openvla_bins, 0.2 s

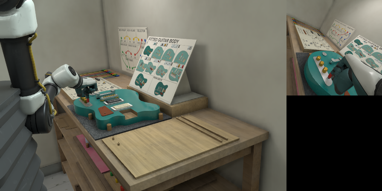R -257 7 1185, 10 77 63, 33 -63 71, 0, tips 21 44 80, 17 51 125, 7 43 75, -10 40 66, -23 39 60. Base. Camera 1272, -7 -95 -30

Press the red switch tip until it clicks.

128 129 128 128 128 128 0 128 128 128 128 127 127 128 128 128 128 128 128 128 128 128 128 128 128
